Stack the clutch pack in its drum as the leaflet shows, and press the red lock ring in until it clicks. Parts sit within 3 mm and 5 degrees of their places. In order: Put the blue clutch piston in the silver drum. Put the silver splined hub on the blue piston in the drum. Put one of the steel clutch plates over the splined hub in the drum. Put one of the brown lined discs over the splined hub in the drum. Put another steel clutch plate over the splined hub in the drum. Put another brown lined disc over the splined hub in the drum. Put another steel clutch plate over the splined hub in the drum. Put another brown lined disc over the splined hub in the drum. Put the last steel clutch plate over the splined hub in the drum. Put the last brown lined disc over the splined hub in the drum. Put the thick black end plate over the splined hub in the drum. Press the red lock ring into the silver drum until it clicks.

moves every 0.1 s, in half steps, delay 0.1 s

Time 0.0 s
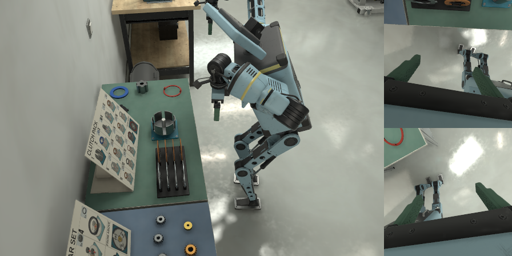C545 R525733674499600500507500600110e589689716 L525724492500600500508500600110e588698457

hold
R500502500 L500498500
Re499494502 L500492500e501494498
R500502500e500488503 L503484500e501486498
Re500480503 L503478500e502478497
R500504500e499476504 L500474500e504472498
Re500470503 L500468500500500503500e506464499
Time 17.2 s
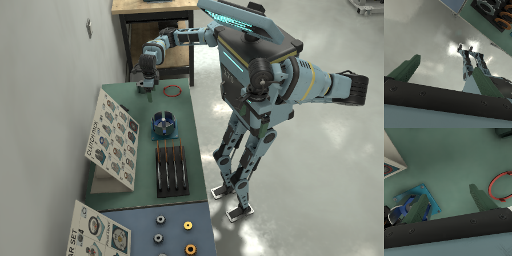C545 R443780582499600499511501599086e467734655 L552698443500600500458500591110e626664448

R460516598501514498500
R458514596501514498500
R458512596502516501500
R460514598502516501500
R462514595500514500500
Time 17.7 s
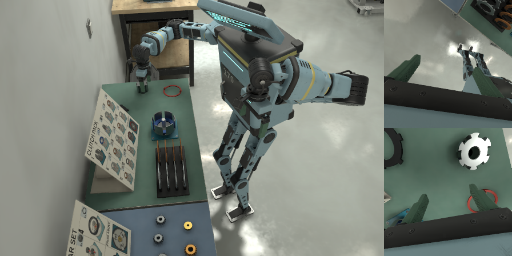C545 R431783609500600500525500597086e476730672 L552698443500600500458500591110e626664448

R468512577500512500500
R475508554500508500500
R488504529
hold
hold
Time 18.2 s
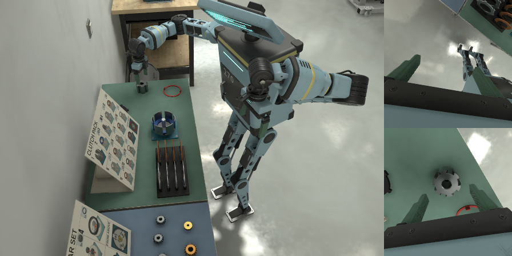C545 R424786627500600500534500594086e482728678 L552698443500600499458500591110e626664448

hold
R496510499
R494522498
R494530498
R494532498502500501500
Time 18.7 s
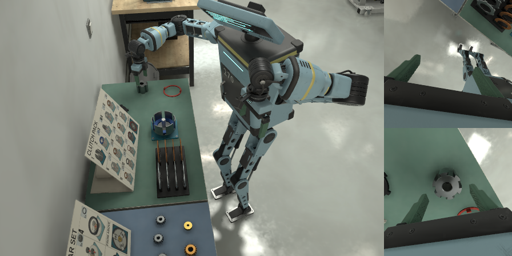C545 R423789627500600500534500594086e481729678 L552698443500600499458500591110e626664448

R496532499
R499528502e497502498
R500524500
R500520500500500500469
hold
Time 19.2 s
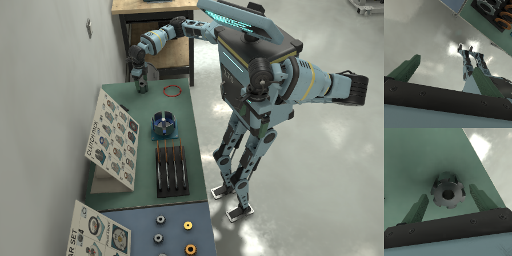C545 R423797626500600500534500594086e480730676 L552698443500600499458501591110e626664448

hold
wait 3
R500498500
R500492500
R500484497
R503470490
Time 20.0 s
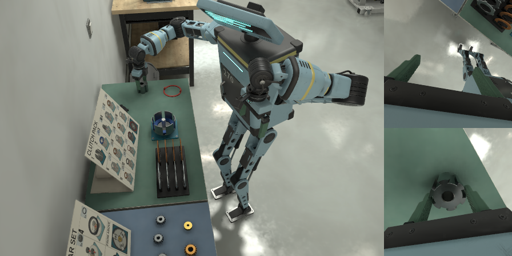C545 R423798627500600501534499594068e480731676 L552698443500600499458501591110e626664448

R510458477499496502500
R524456453500492500500
R534454430500490500500
R537454413500488500500
R540458409500486500500
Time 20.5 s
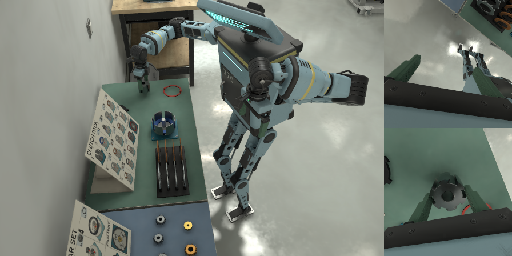C545 R428788615500600501528500596068e478730674 L552697443500600499458501591110e626664448

R544462408500486500500
R544462410500486500500e470504454
R543462409500486500500e468502447
R543462409500486500500e467504441
R543464409500486500500e466506436
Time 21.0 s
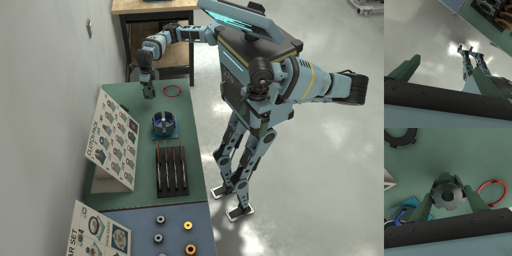C545 R439780590500600501516499599068e470732662 L552697443500600499458501591110e626664448

R542462411499486502500e468504430
R543462409499486502500e470502424
R543464409500486500500e472486422
R543474409500486500500e473478421
R540480409500486500500e477484419
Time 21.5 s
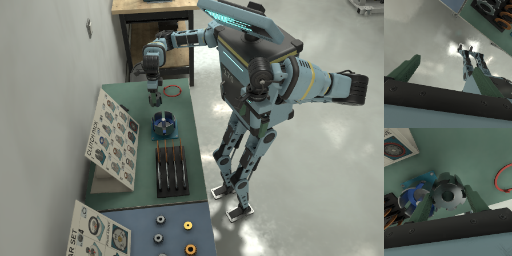C545 R451772566499600501503499600068e462733643 L552698443500600499458501591110e626664448

R540496409500486500500e485500415
R539504411500486500500e492506415
R531506428498490499500e498506430
R522506449500492500500e501504453
R511500476e501500476
